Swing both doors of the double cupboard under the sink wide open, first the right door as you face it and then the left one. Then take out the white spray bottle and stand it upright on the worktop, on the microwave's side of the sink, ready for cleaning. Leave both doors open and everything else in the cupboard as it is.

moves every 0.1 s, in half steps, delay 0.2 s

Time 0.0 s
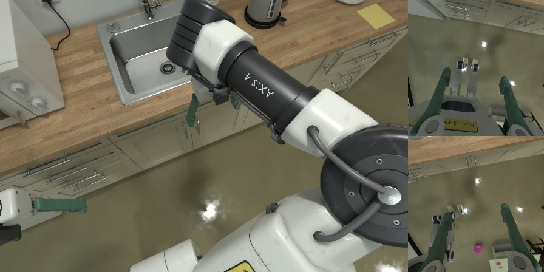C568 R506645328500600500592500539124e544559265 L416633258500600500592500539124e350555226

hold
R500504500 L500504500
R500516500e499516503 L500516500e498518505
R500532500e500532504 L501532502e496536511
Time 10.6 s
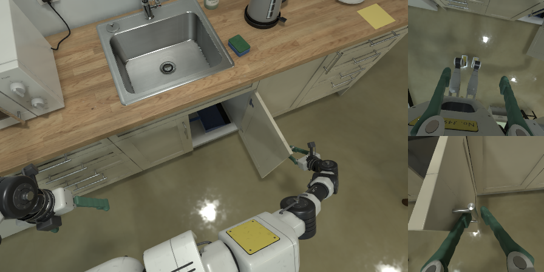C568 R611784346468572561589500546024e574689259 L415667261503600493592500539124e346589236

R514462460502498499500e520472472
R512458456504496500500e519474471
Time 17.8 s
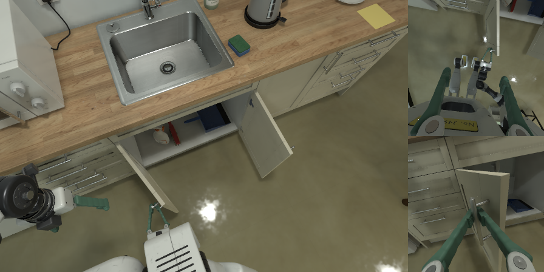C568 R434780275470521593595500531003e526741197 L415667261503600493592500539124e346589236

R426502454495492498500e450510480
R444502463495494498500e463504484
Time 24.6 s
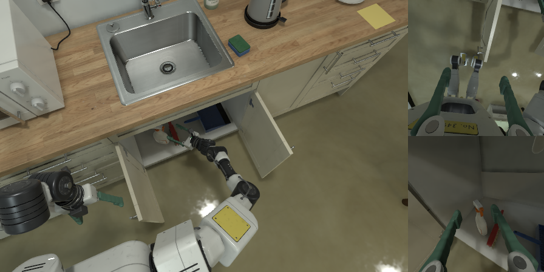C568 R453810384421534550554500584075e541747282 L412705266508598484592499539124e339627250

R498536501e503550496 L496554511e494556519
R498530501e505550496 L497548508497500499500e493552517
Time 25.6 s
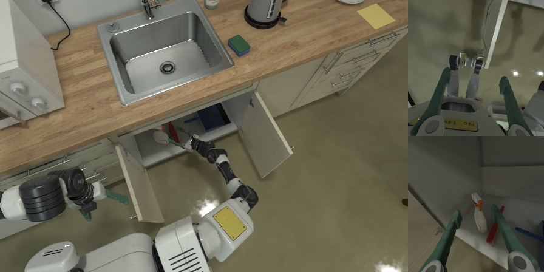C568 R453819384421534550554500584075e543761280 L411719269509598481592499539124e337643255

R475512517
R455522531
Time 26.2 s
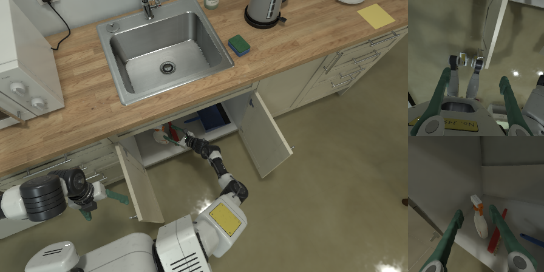C568 R441825392420533549552500585066e529765289 L411719269509598481592499539124e338643255

R431530545
R437528540
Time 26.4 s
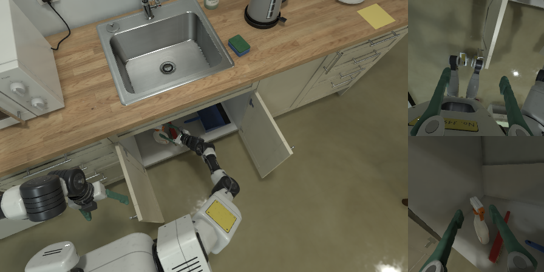C568 R433828397420533549552500585066e519766294 L411719269509598481592499539124e338643255

R449522532
R461518526
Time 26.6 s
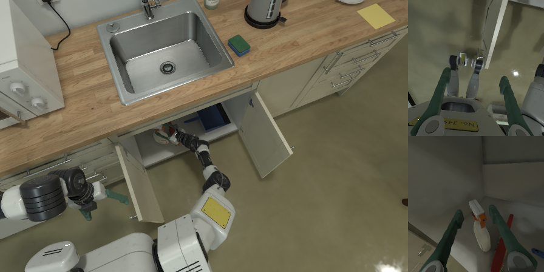C568 R426831401420533549552500585066e509766299 L411719269509598481592500539124e338643255

R471514519
R483508511
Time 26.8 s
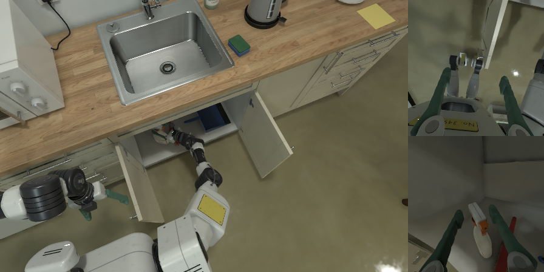C568 R421833404420533549552500585066e501764303 L411719269509598481592499539124e338643255

R494502505
hold
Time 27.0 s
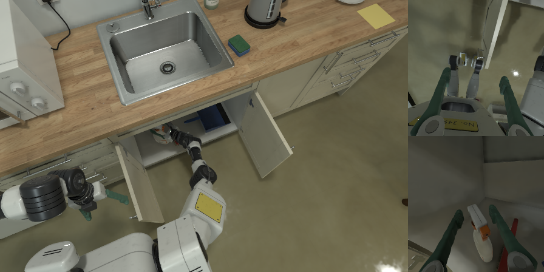C568 R419834405420534549552500585066e497763305 L411719269509598481592499539124e338643255

hold
R500502500500500500460
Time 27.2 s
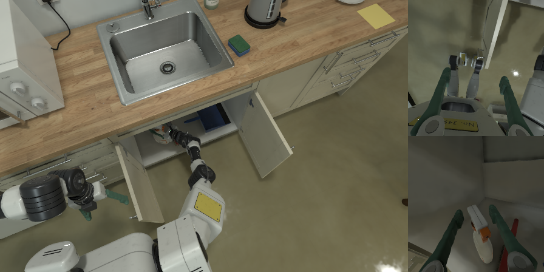C568 R419834406420534549553500585066e497763305 L411719269509598481592499539124e338643255

R500502500500500500460
R500500500500500500460
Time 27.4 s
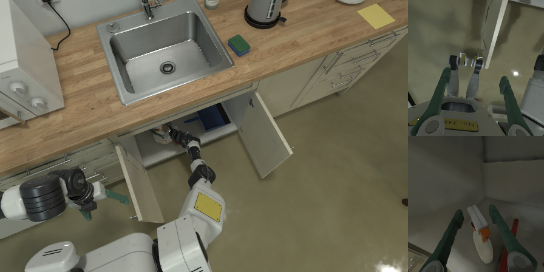C568 R419834406420534549553500585065e496763305 L411719269509598481592499539124e337643255

R500500500500500500460
R500500500500500500460
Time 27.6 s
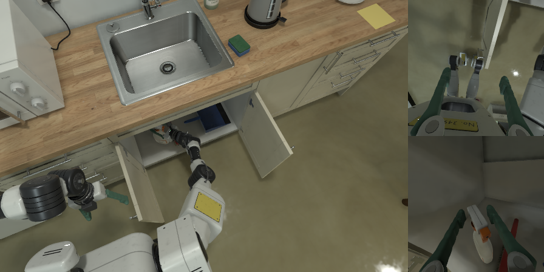C568 R419834406420534550553500585042e496763305 L411719269509598481592499539124e337643255

R501500502500500500490
R500500500500500500490
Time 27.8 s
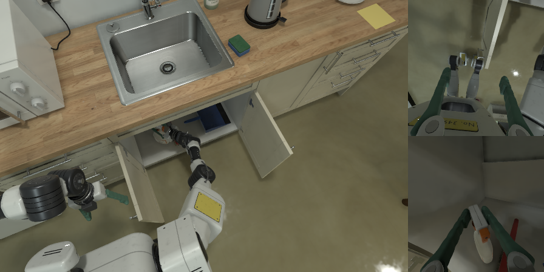C568 R419834406420534549553500585024e496763305 L411719269509598481592499539124e338643255

R499500498500500500490
R498496496498500501490
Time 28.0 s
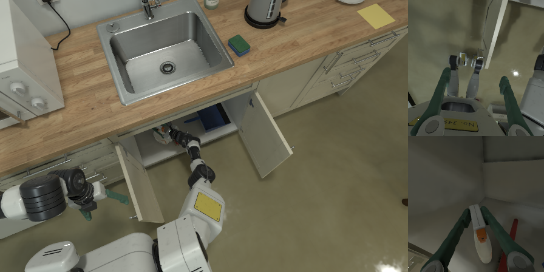C568 R419834406420534550552499585024e496763305 L411719269509598481592499539124e338643255

R503486496
R505476488
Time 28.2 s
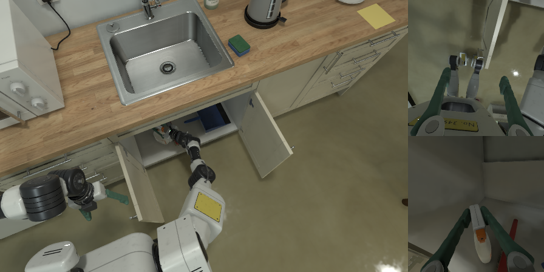C568 R419834405420535550552499585023e497763305 L411719269509598481592499539124e338643255

R510466475
R516460456
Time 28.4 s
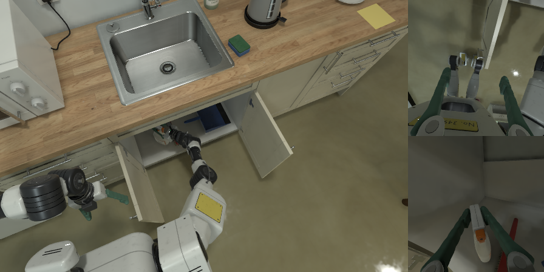C568 R420833404420535549553500585023e501764303 L411719269509598481592499539124e337643255

R525452446
R527444438502500504500 L502500499
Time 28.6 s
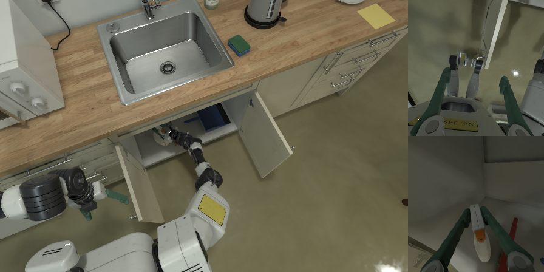C568 R421829400421536550553500585023e509767298 L411719269509598481592499539124e337643255

R528434430
R527434429
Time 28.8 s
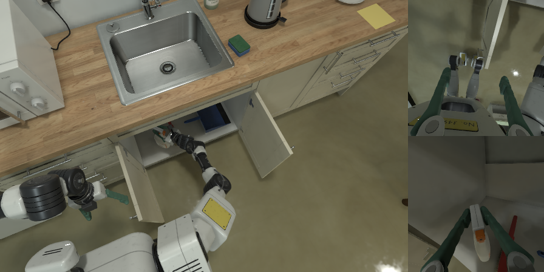C568 R425824393421536550554500584023e520768291 L411719269509598481592499539124e337643255

R525442441
R518454455
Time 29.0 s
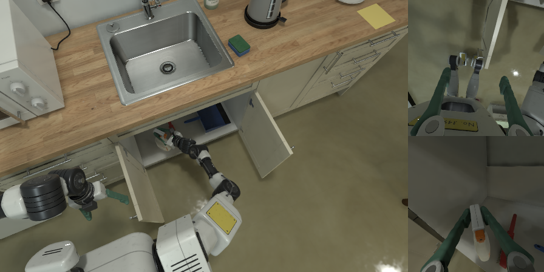C568 R428818386421536550554500584023e529768285 L412719269509598481592499539124e338643255

R511468472
R506480484
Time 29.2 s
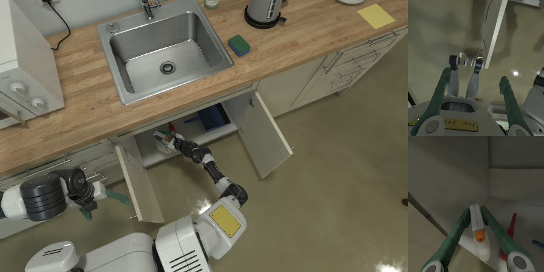C568 R431813380421536550553500585023e535767281 L412719269509598481592499539124e338643255

hold
R500494500
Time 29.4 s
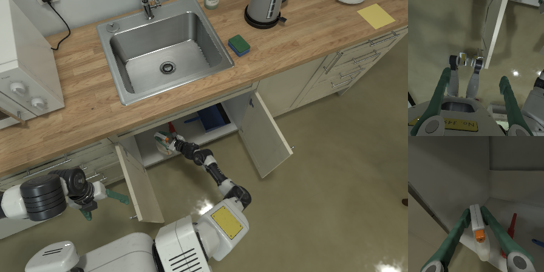C568 R431811379421535550553500585023e537766280 L412719269509598481592499539124e338643255

hold
hold
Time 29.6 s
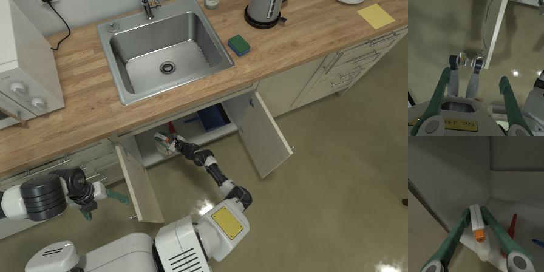C568 R432811379420534550553500585023e537766280 L412719269509598481592499539124e338643255

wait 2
R500494500
hold
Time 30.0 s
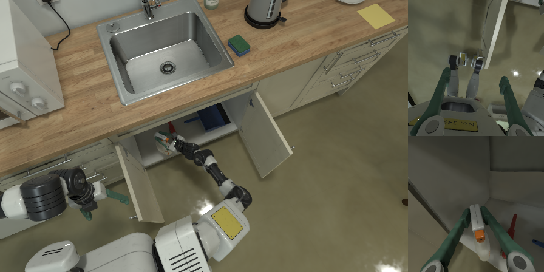C568 R431811379420534550553500585023e537766280 L412719269509598481592499539124e338643255

hold
hold
R512472488501500502500
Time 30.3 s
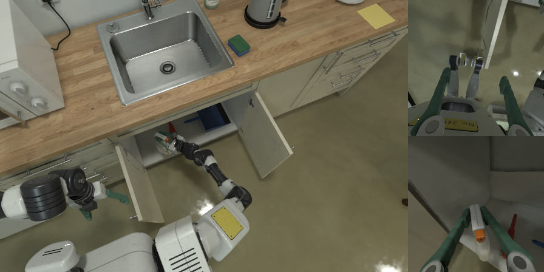C568 R431811379420534550553500585023e537766280 L412719269509598481592499539124e338643255

R524444477
R532420464501498502500
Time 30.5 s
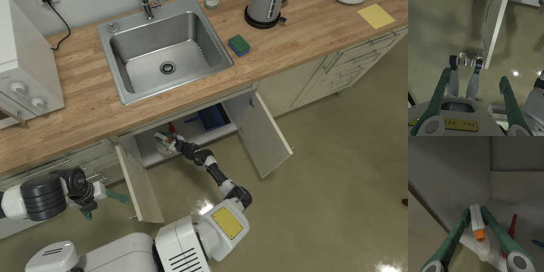C568 R432809378420534550553500585023e539766279 L412719269509598481592499539124e338643255

R534406456504496505500
R535402454504496505500
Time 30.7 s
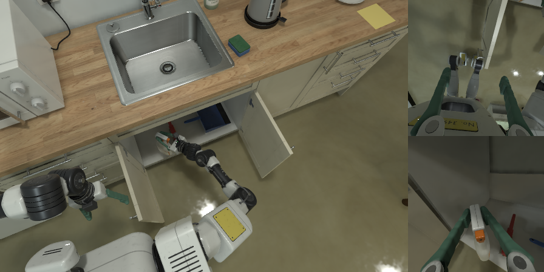C568 R436801374420534550553500585023e545762277 L412719269509598481592499539124e338643255

R536400456
R535398458502498504500
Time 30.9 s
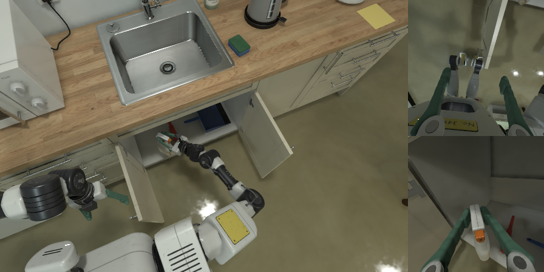C568 R440791369419533549552500585023e553756274 L412719269509598481592499539124e338643255

R536398460503496505500
R533396462
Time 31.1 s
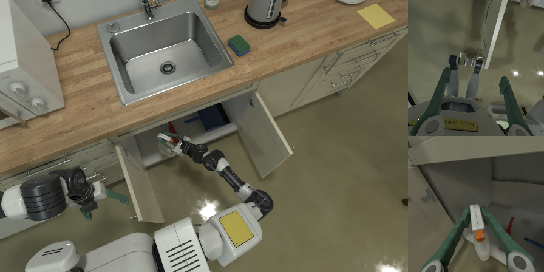C568 R444780365419533548551500586023e560748272 L412719269509598481592499539124e338643255

R528396462504496503500
R520398463
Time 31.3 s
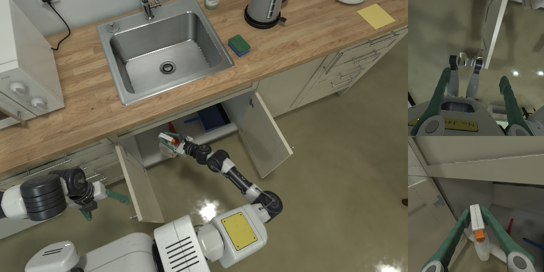C568 R448770360418532547550501586023e566739270 L412719269509598481592499539124e338643255

R515404468504496503500e531440481
R513404471504496503500e515488472
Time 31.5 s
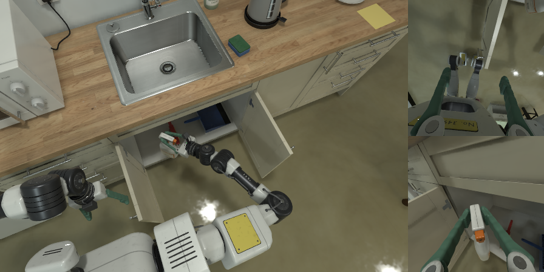C568 R450759356417532546549501587023e571729269 L412719269509598481592499539124e338643255

R513400471504496503500e507512472
R515392471
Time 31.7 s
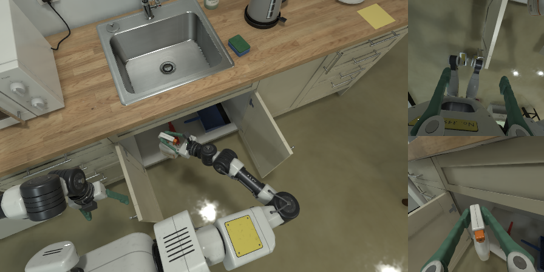C568 R451749353416532545548500588023e573726267 L411719269509598481592499539124e338643255

R515390471502498504500
R514388473502498504500
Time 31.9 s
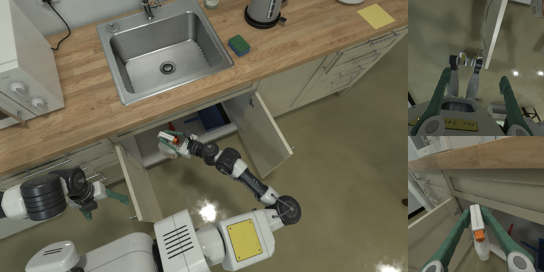C568 R453738349416531544547500589023e574726265 L412719269509598481592499539124e338643255

R512386474503496501500
R508386476
